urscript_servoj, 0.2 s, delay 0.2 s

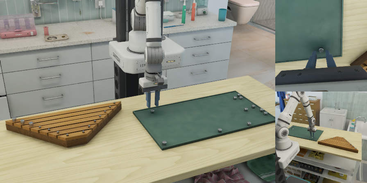R joints 16 36 124 0 20 -15, 469 -116 52, 0 0 -100, -1 -100 0, 26. Torso joints 590. Base. Camera 1626 -635 746, -83 32 -45, 36 93 1
servoj([0.2753, 0.6277, 2.1727, -0.0002, 0.3412, -0.2688])
rq_move(195)
set_torso([0.590])
set_base([0.000, 0.000, 0.0000])

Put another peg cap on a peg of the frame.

servoj([0.2761, 0.6665, 2.1677, 0.0039, 0.3075, -0.2734])
